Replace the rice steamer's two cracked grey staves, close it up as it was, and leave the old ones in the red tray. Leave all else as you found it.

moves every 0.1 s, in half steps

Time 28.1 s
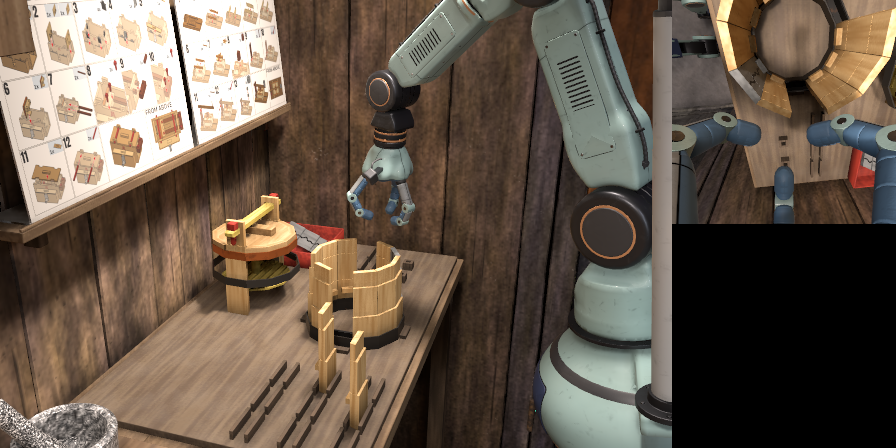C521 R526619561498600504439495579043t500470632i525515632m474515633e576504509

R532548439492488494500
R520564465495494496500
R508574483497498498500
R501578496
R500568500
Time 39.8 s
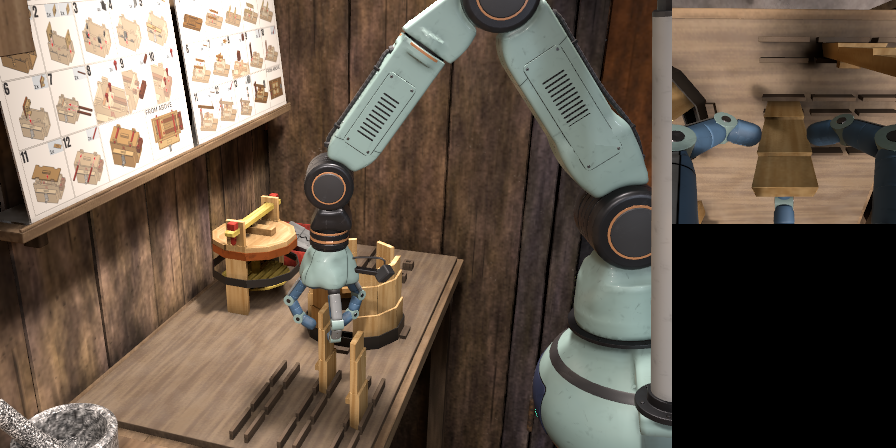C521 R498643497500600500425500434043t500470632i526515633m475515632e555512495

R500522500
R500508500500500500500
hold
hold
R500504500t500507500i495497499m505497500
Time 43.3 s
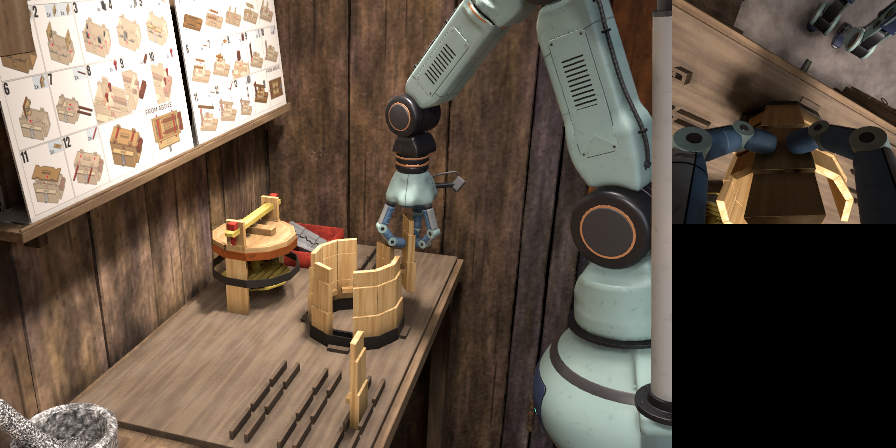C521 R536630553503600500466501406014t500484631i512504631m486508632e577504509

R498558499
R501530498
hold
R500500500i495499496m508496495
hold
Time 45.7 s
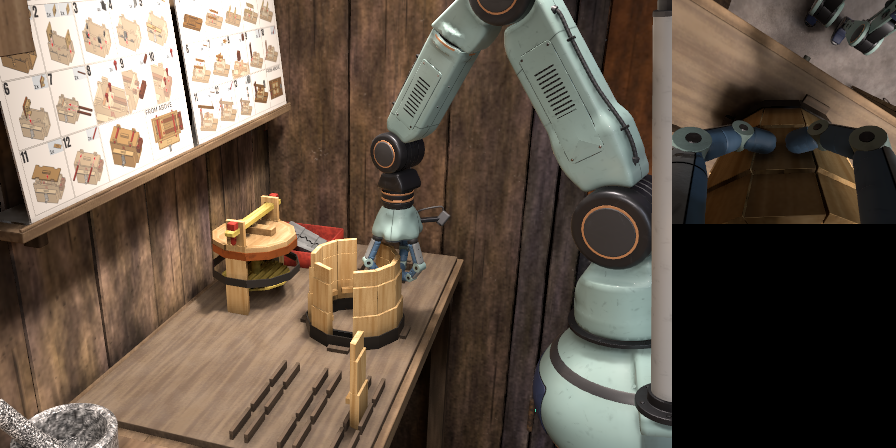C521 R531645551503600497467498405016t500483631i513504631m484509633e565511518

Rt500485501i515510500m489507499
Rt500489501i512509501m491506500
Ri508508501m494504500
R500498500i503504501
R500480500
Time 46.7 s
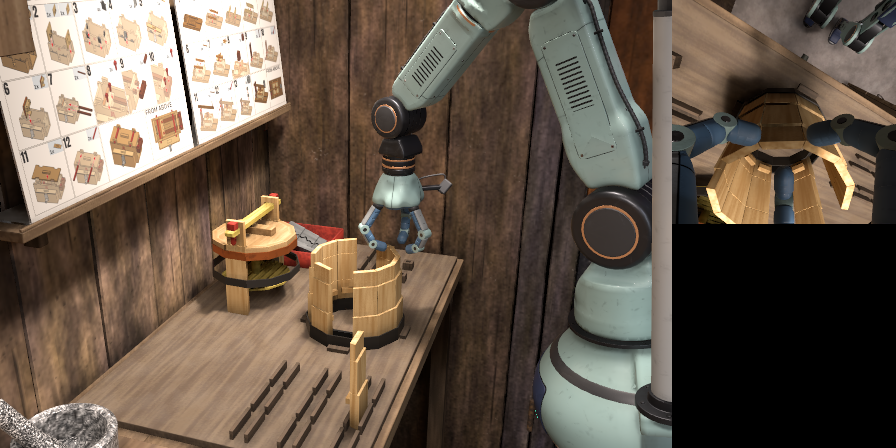C521 R530627550503600497467498406043t500470632i526515632m475515632e575505509

R485450443500512500500
R478466417500516500500
R472484398500518500500
R470498388500520500500
R469510383500522500500
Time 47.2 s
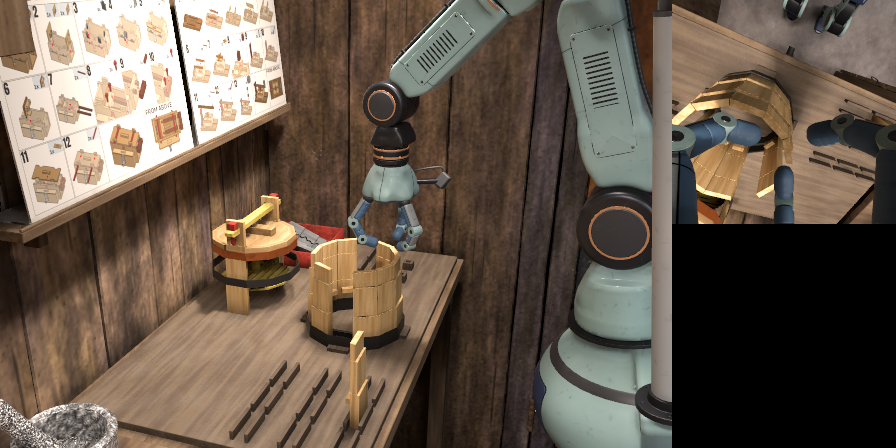C521 R524619528503600499453500412043t500470632i526515632m474515632e582501499

R469516383499524502500
R469518383499522502500
R469520383499522502500
R470522381499522502500
R469520383498522503500
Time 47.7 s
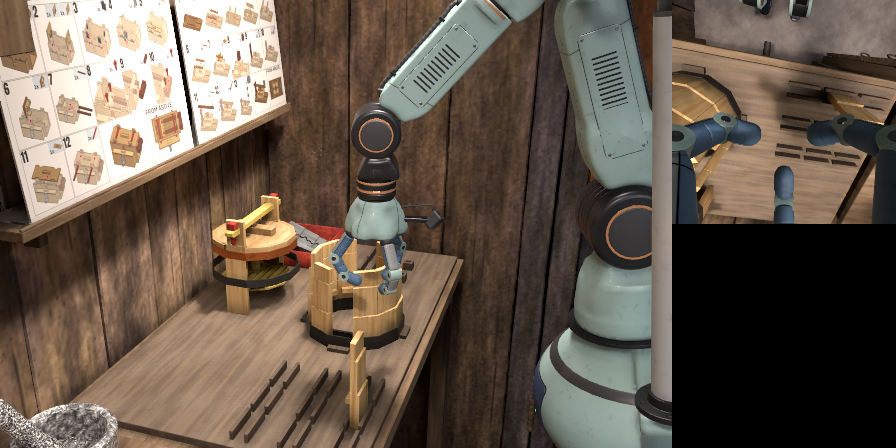C521 R516624497502600500436501423043t500470632i526515632m474515632e578501494

R471518390498522503500
R474518399499520502500
R480514424499514502500
R487510447499510502500
R494506472
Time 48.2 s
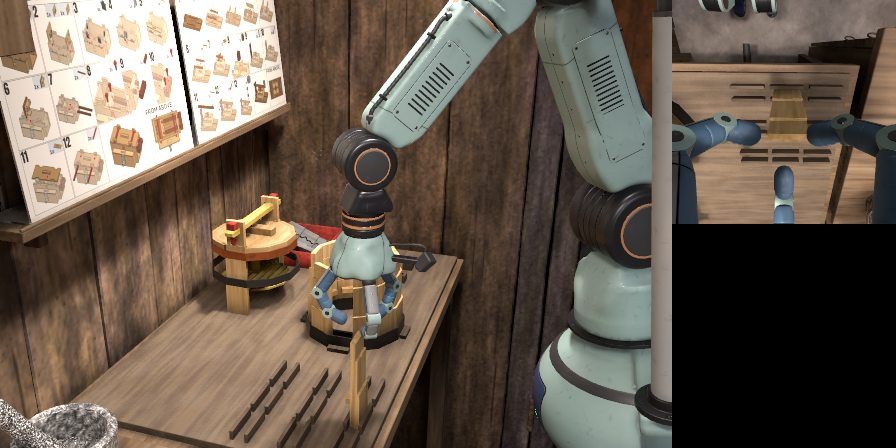C521 R510627474500600501424501435043t500470632i526515632m474515632e570504489

hold
hold
hold
R502518504
R504538508498500499500
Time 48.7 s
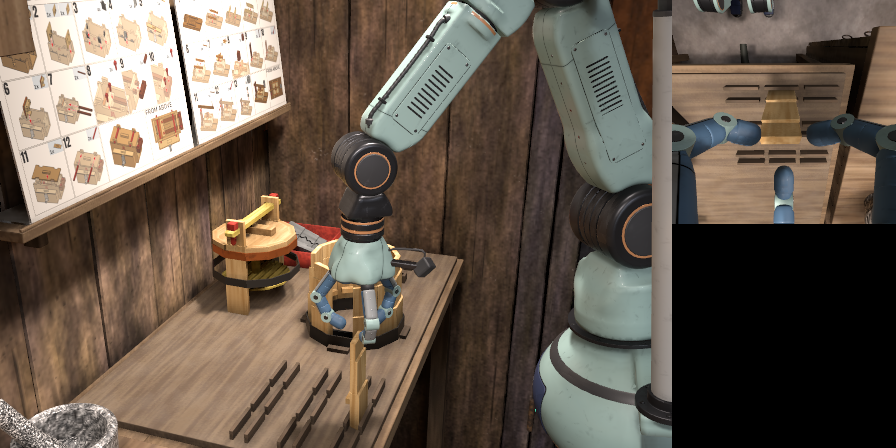C521 R510629473500600500424500435043t500470632i526515632m474515632e569505488

R502556507
R499564502
R500558500
R500544500
R500524500
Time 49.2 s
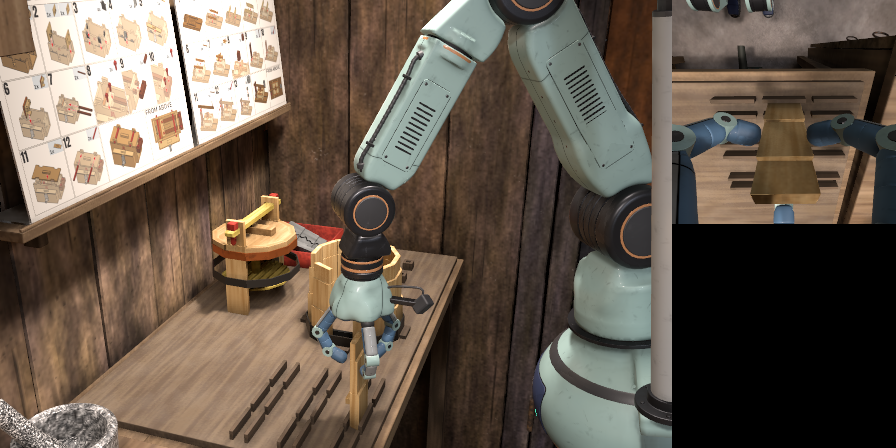C521 R510644474501600500424500435043t500470632i526515632m474515632e558510487

hold
hold
hold
R500504500t500509500i490495500m510494500
R500508500
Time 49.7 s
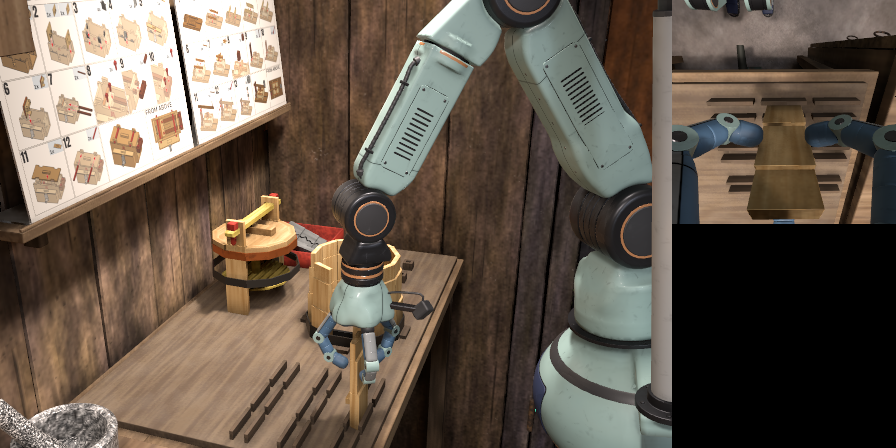C521 R510645474501600500424500435034t500475633i522513632m479512633e558510487

R500506500t500512500i490494500m511494500
R500502500t500509500i490494500m510494500
Rt500508500i496497500m505497500
Rt500497499i500500499m501499498
R500498500t500497498i498500497m504497496
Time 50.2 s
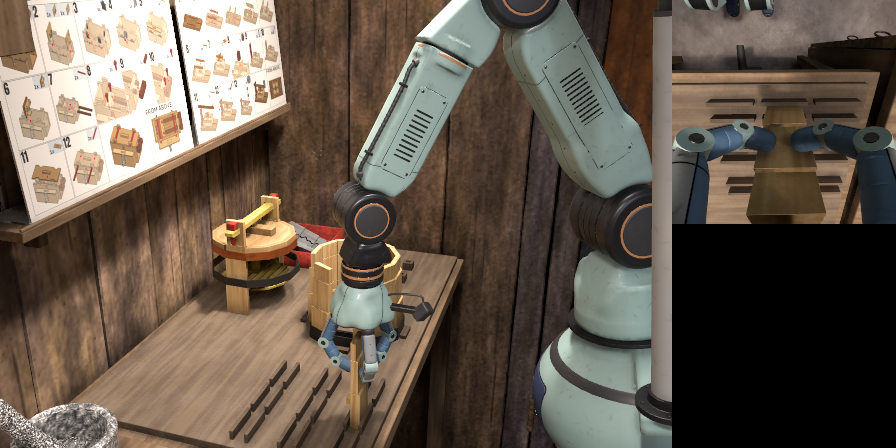C521 R510645474501600500424500435018t500482633i514507632m485508633e557511486

R500492500t500499497i495498496m507496494
R500478500t500502498i494498496m508496495
R499468502499504502500
R495462514500516500500
R490458530500530500500
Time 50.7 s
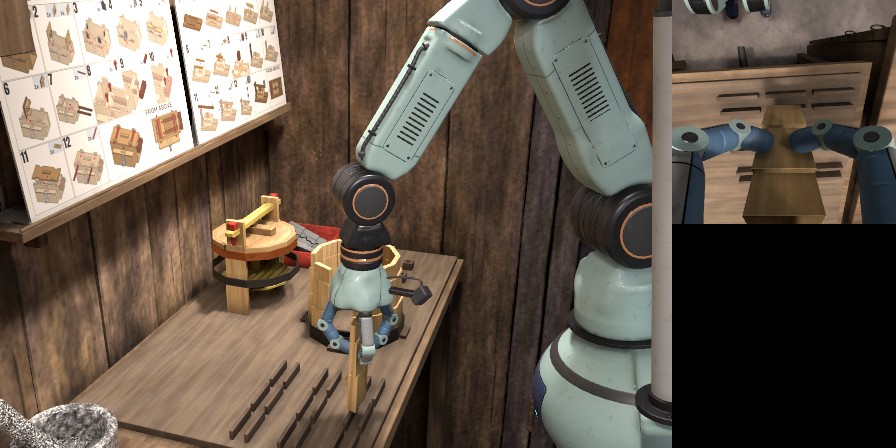C521 R510638476500600499419500441017t500481631i514506631m486507632e562508488

R482456547500550500500
R477454560500564500500
R474456566500570500500
R477458566500570500500
R477458566500572500500
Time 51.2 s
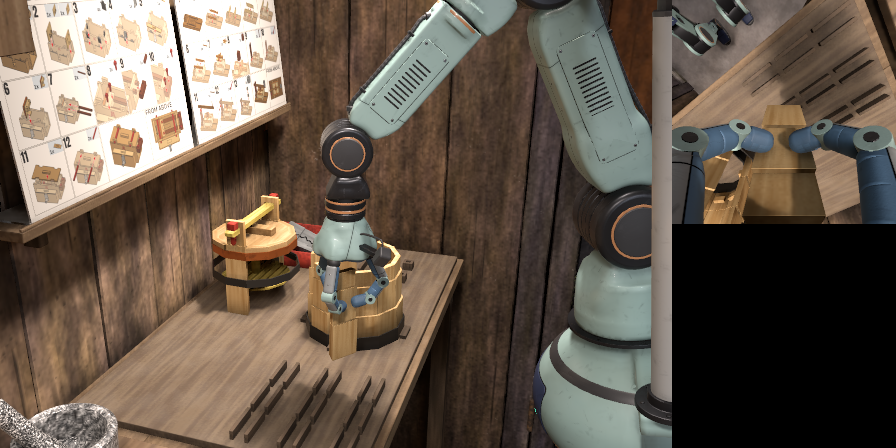C521 R504626492499600499400499499017t500481631i514505631m486507632e568505493

R474458566500572500500
R474458566500570500500
R474458566500572500500
R476458565500572500500
R474458566500570500500
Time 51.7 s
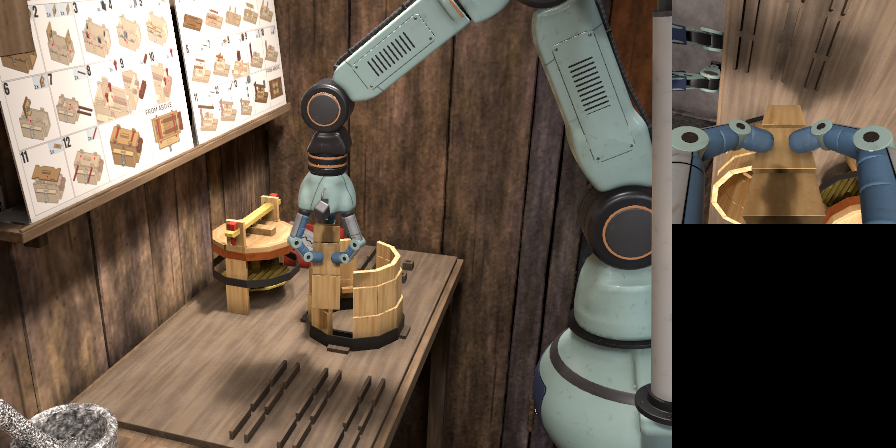C521 R497614510499600499422500562017t500481631i514505631m486507632e569505497

R474460566500570503500
R476460565500570503500
R476458565500570500500
R476458565498572499500
R476460565500572500500
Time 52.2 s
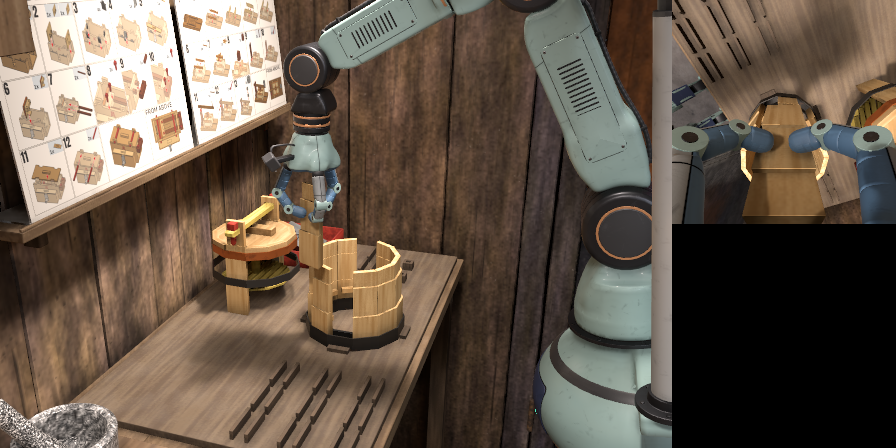C521 R490603528498600499478500597017t500482631i514505631m486507632e567506502

R476464565500570500500
R478480559499564502500
R481502551499556502500
R485530539500542500500
R489558527500528500500
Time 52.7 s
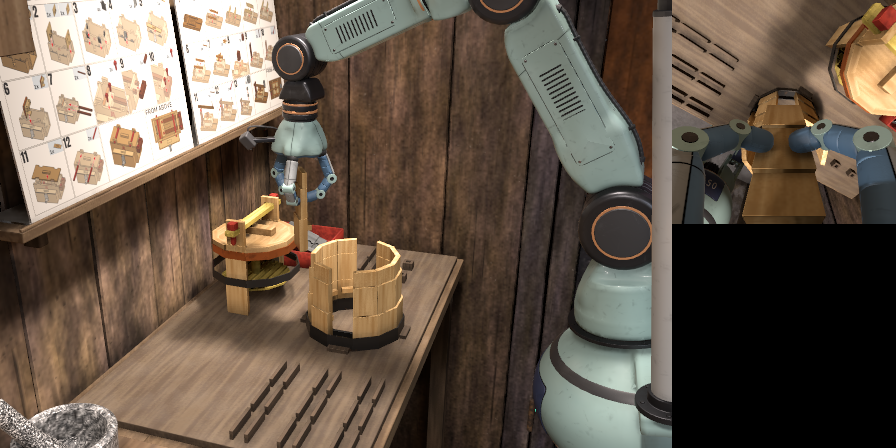C521 R485604542498600500528501596017t500482631i514505631m486507632e561510508

R493586515502516501500
R498602506502508501500
R502610501
R500602500
R500580500
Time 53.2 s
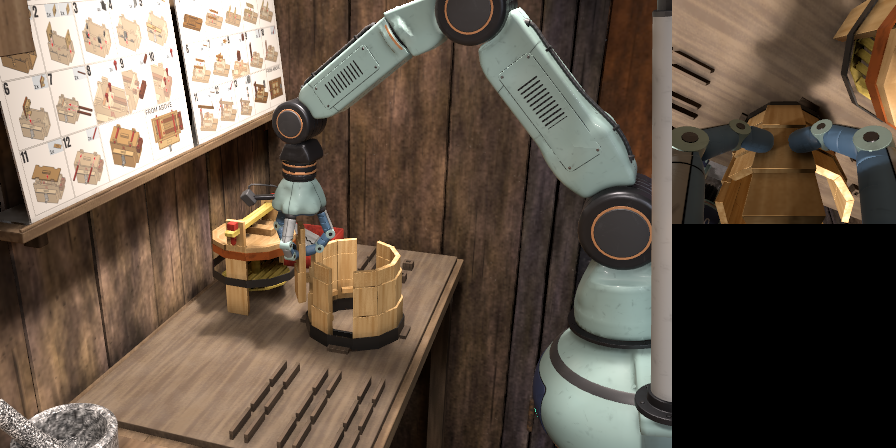C521 R484631543498600500534501594017t500482631i514505631m486507632e552518512

R503556500
R503528500
hold
R500500500
hold
R502500501
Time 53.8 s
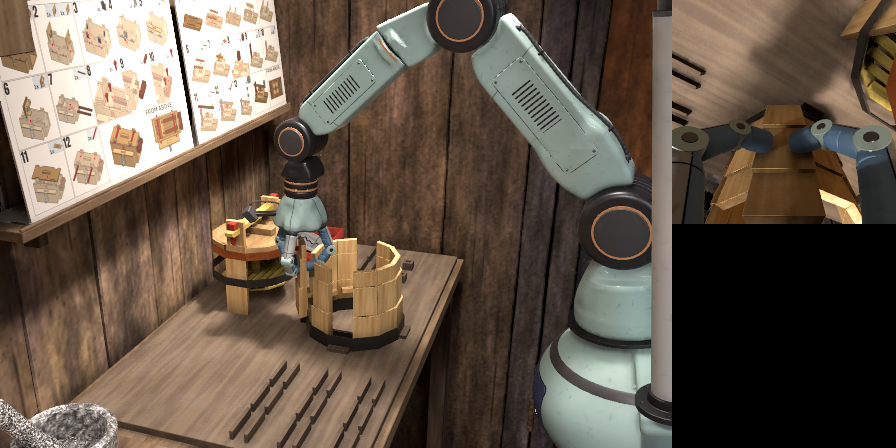C521 R485636543498600500533501594017t500482631i514505631m486507632e549521514

R512502504498500499500
R522502507
R525504507498500499500
R520506503
R512514501
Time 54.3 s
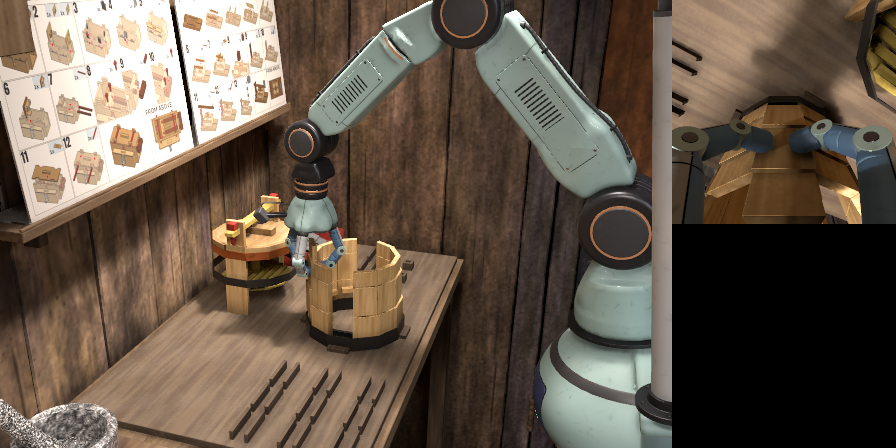C521 R490637544498600499533502594017t500482631i514505631m486507632e551519514

R504520501
R500528500
R499528502
R500526500
R500518500
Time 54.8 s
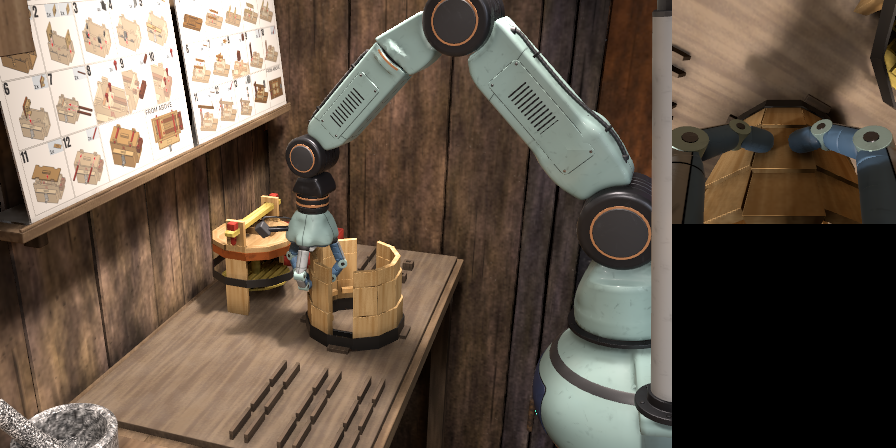C521 R490644544499600499533501594017t500482631i514505631m486507632e548522516

R500510500
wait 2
R500500500
Ri496500498m505497497
Rt500500499i499500499m502499499
Rt500499500i501501500m499501500
Rt500497500i503502500m497502500
Rt500495501i504503500m496503500
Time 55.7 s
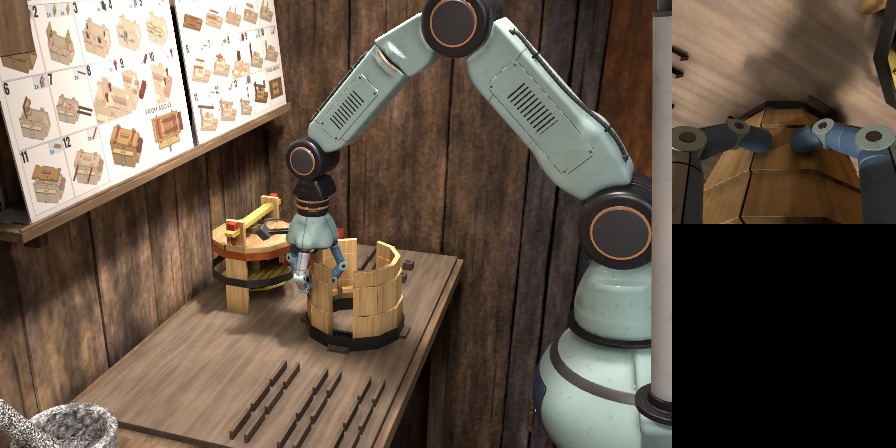C521 R490645544498600499533501594021t500479631i516506631m484509632e547523516

Rt500488501i512508501m488507500
Rt500491502i510507502m490506501
Rt500495501i507506502
R500496500
R500480500
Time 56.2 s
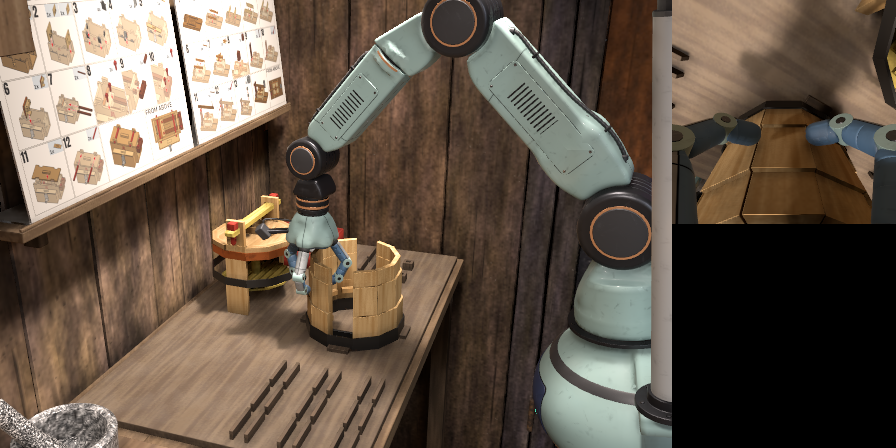C521 R490644544499600499533501594043t500470633i526514633m474515633e547523516

R500458500
R500430500
R499412502
R494416508502496504500
R487430520506492512500
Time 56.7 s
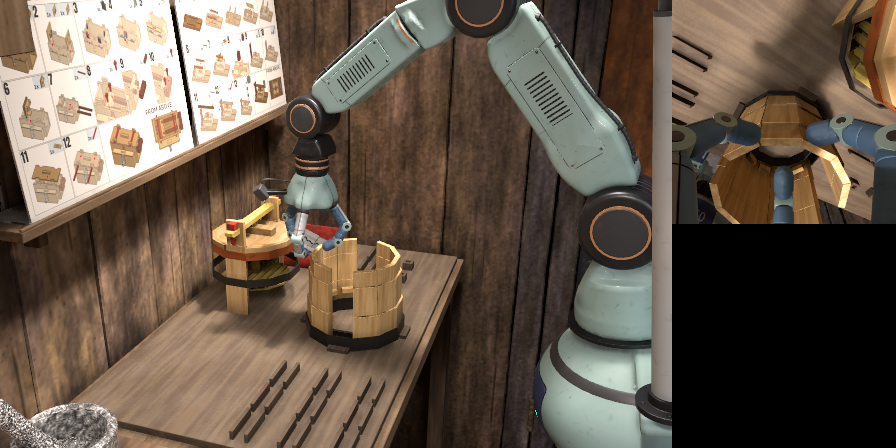C521 R489625546496600500531501595044t500470633i526514633m474515633e555515512

R474442538512484524500
R463454555517478533500
R454470566522474540500
R451482571526472542500
R453492567527474541500
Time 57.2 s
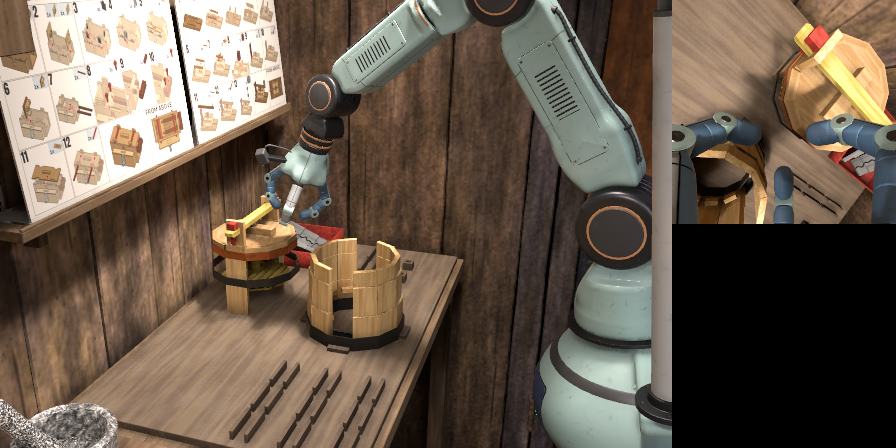C521 R477615562462592513511490599044t500470633i526514633m474515633e562511513

R457500563528478536500
R463504555526482532500
R472504544522486524500
R478504536518490519500
R480504533517490518500
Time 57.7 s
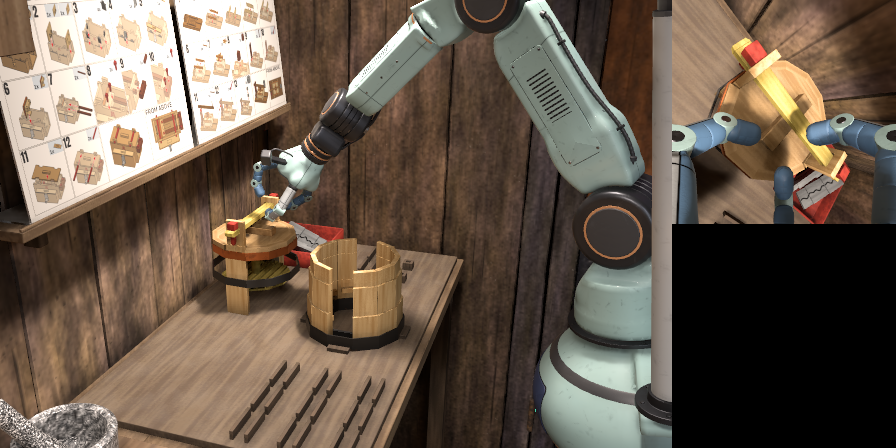C521 R468616574438576522501472596044t500470633i526514633m474515633e560514518

R478504531518490516500
R480502530516492515500
R486500522511494511500
hold
hold
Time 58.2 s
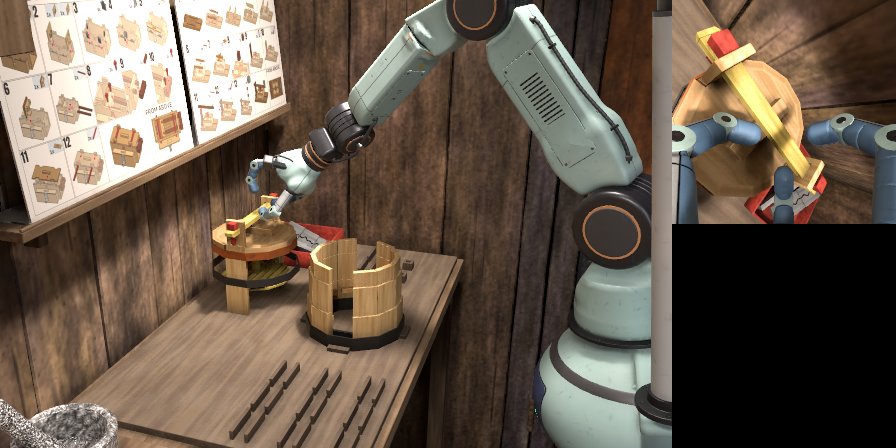C521 R464616580430567526499463593044t500470633i526514633m474515633e558517522

hold
R497504500
R492522501502500501500
R487540500
R488548499
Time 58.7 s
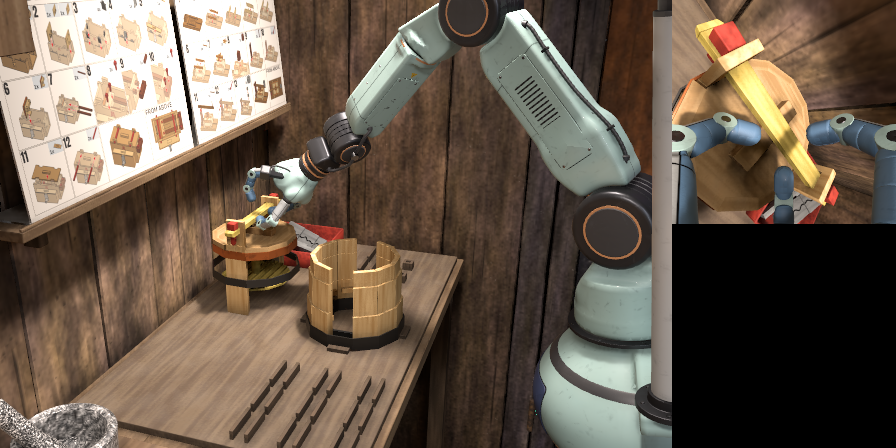C521 R462622580430566526499462593044t500470633i526514633m474515633e555520523

R493544500
R490528503
R482508507
R474500511
R471498511
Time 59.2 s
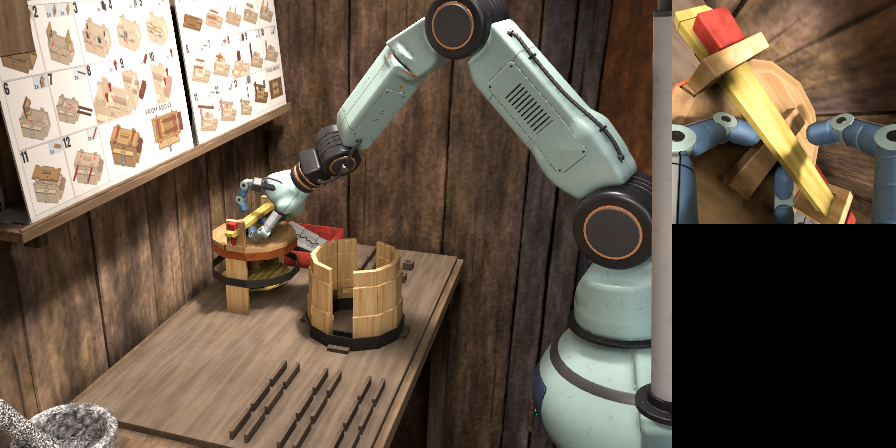C521 R457626582430566526499462593044t500470633i526514633m474515633e551524526

R478496509
R488492506
R494492501
hold
hold
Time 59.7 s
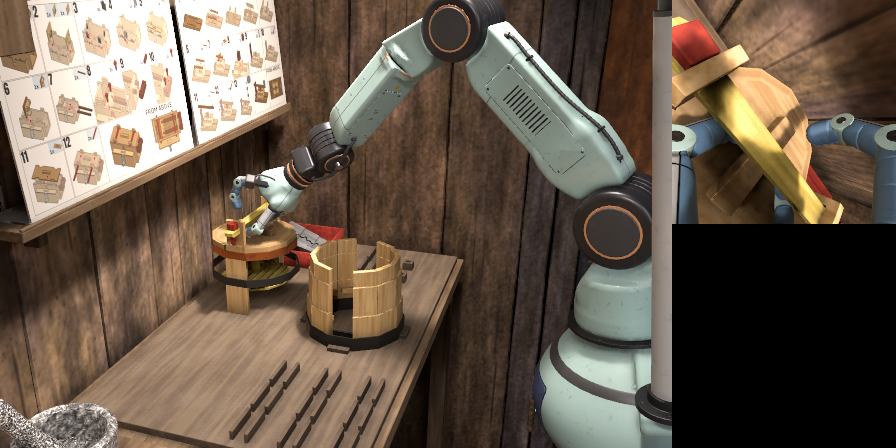C521 R455625582430566526499462593044t500470633i526514633m474515633e550526526

hold
Ri494497503
hold
Ri494497503
Ri494497502
Ri494496502
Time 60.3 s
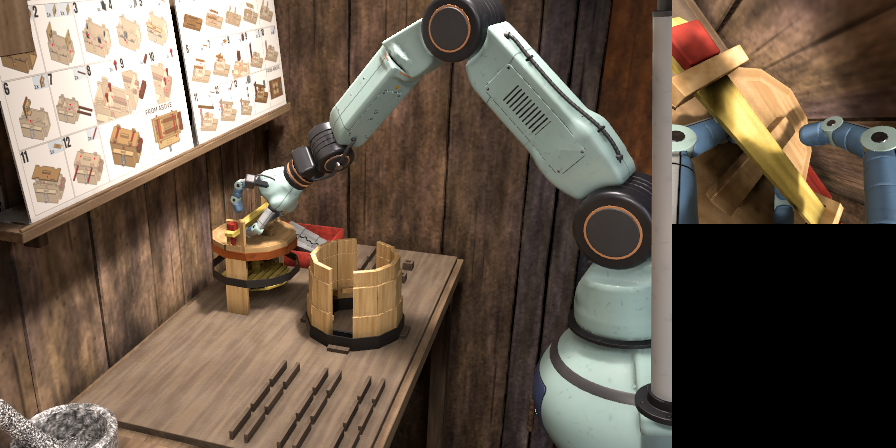C521 R455625582430566526499462593039t500470633i519511637m474515633e550526526

Ri494496502
Ri494496502
Ri494497501
Ri493497501
Ri493497501
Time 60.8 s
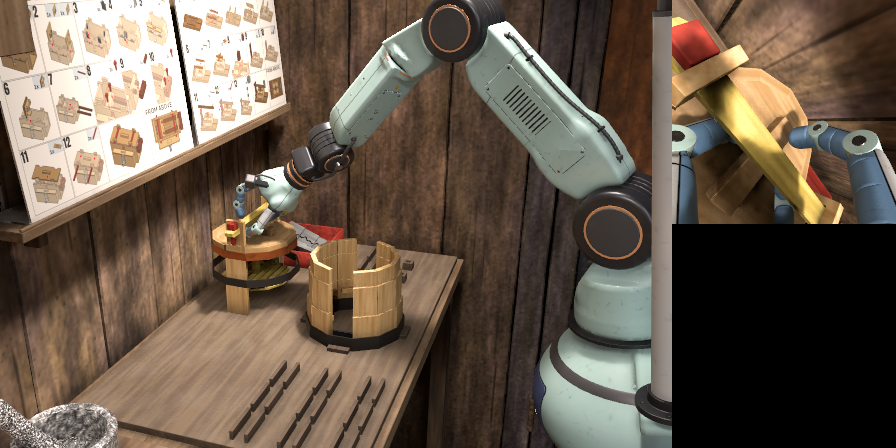C521 R455625582430566526499462593032t500470633i511506640m474515633e550526526

Ri494496501
Ri494496500
Ri494496500
R496494502i496498501
R492490504i499500502
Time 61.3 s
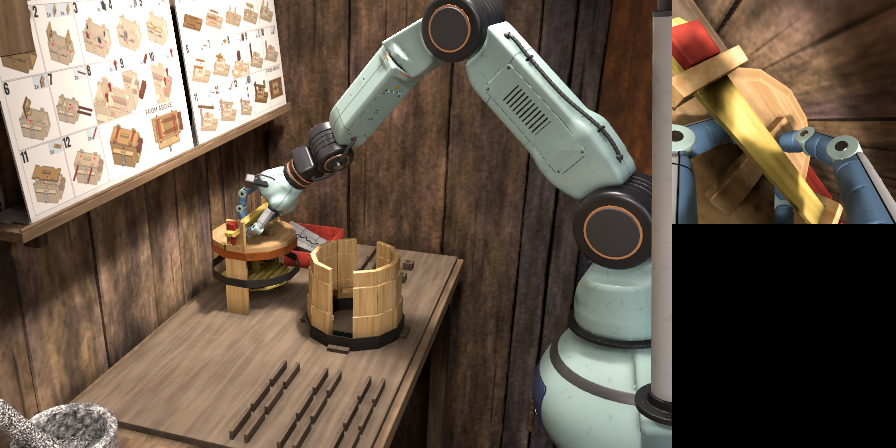C521 R454625583430566526499462593026t500470633i502501641m474515633e550526526

R493490502i502501503
R499488502m501500500
R504478498
R506468495m502501499
R512454491501500498500
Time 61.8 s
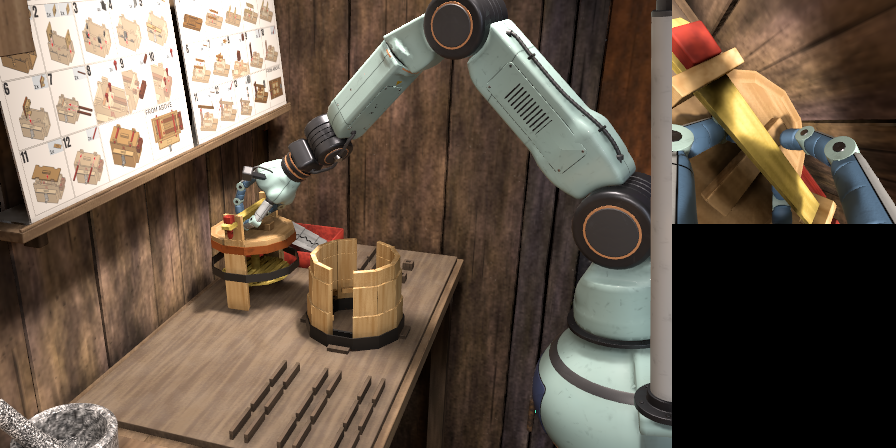C521 R454621583430566526499462593029t500469634i504502644m472514634e551524525

R519440489m503501499
R523428483499500494500t500502499
R527424481496498492500
R529422479496498489500
R532430482495500486500
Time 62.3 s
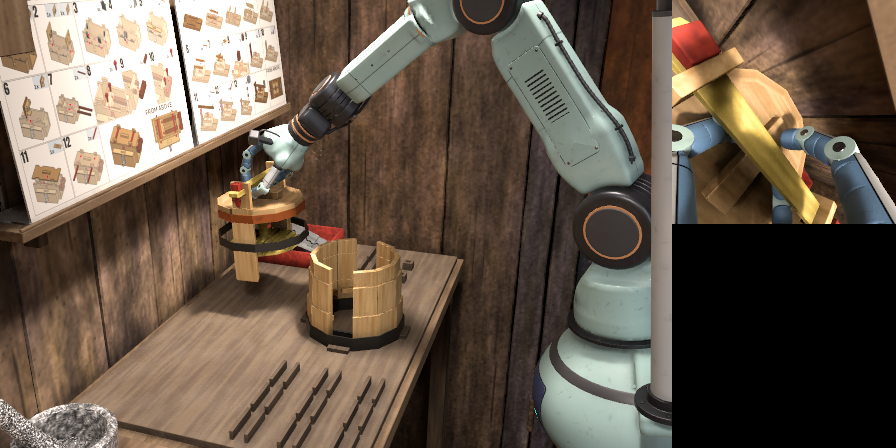C521 R459602579433570525496463593028t500469634i504502644m472514633e561514518

R534430478493500482500
R539426475493500480500
R549430472493502480500
R554438469493502480500
R559452462493500482500
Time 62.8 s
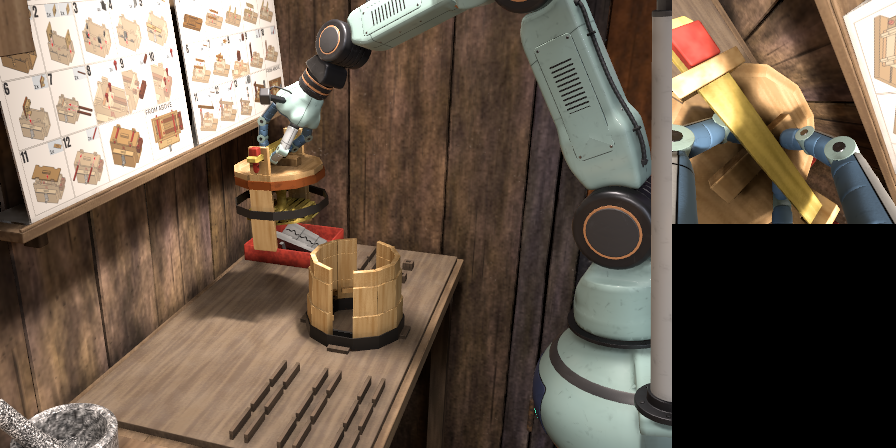C521 R471585572445581521492469595028t500469634i504502644m472514633e571506509

R566464457495498486500
R572476452497498490500
R578486451498500493500
R575498452
R571506454498498496500
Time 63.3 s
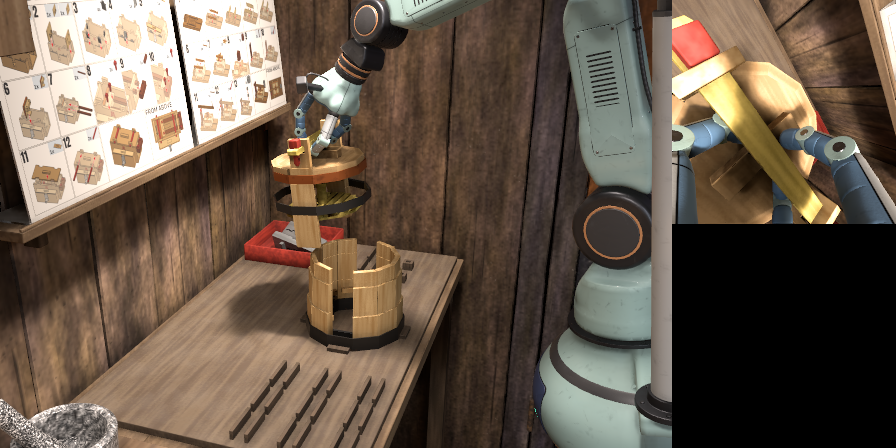C521 R490581559451585520489472595028t500469634i504502644m472514633e587499498

R564508459
R553510467
R541510473
R529508482
R519504489
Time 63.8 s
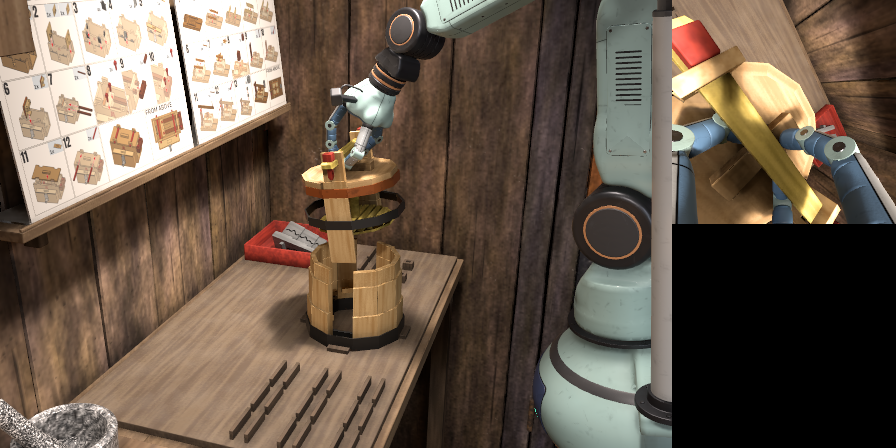C521 R503584551451585519488472595028t500469634i504502644m472514633e598498490

R512502494
hold
R504498498
hold
hold
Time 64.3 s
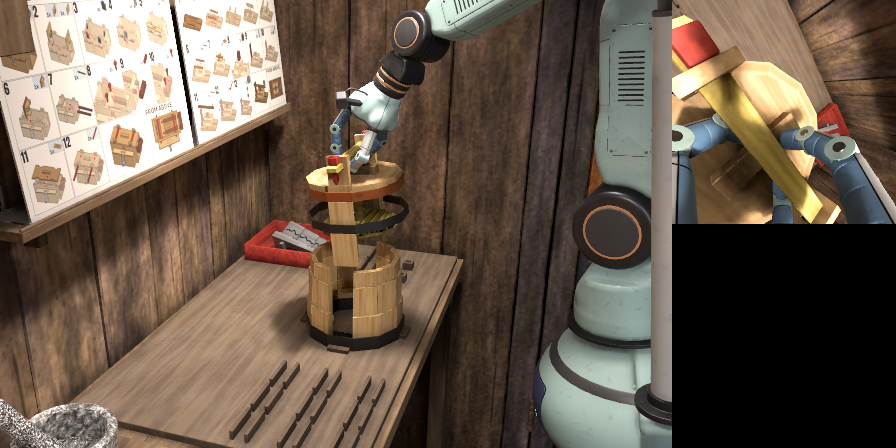C521 R505585550452585519488472595028t500469634i504502644m472514633e599497489

hold
R497498500
hold
R497500500
R496500499
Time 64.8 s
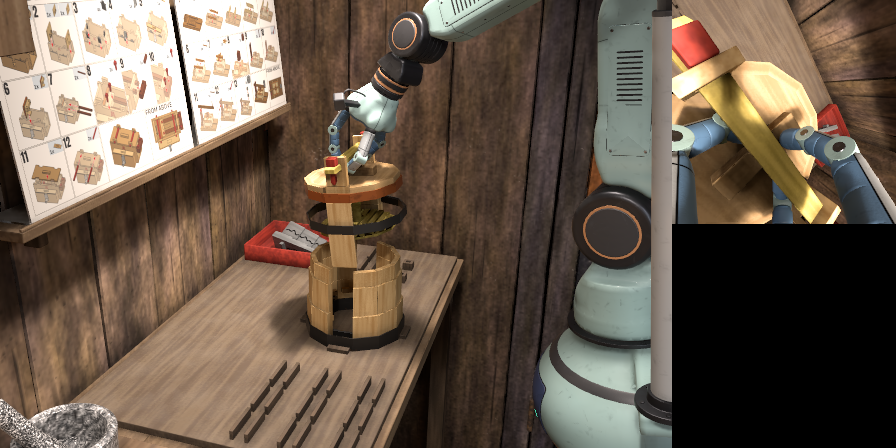C521 R504586550452586519488472595028t500469634i504502644m472514633e598498490

R494500501
R497500500
hold
hold
hold
